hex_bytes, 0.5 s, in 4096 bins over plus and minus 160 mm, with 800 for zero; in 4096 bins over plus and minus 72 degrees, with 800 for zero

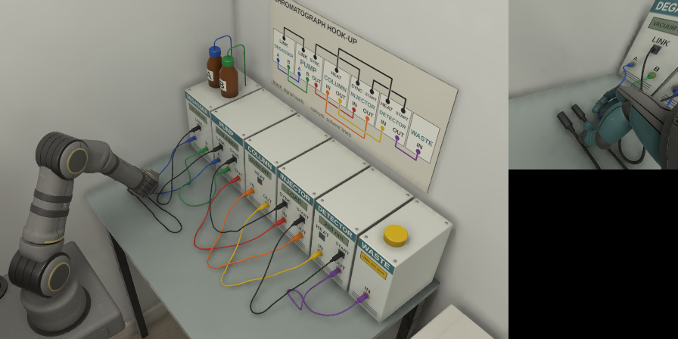R -356 1152 1144, -42 89 20, 42 0 91, 12, tips 15 23 90, 14 56 92, 5 37 62. Base. Camera 1163, -1 68 73, 100 1 0

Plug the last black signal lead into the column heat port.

8487FB8C37EA810820DA9800800800800800800800800800800800800
